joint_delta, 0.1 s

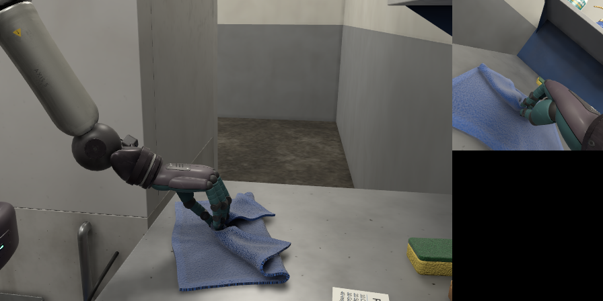R joints -89 40 -42 129 34 -32 12, 424 301 37, 41 11 -91, 87 25 42, 0, tips 17 39 125, 23 54 127, 6 51 126, -13 47 122, -28 49 110. Torso joints 693. Camera 565 -417 375, -16 95 -28, 99 17 0

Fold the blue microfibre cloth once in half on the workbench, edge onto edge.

R497499500503502499500504t498493498i498509499m499513499r499517500l499519501
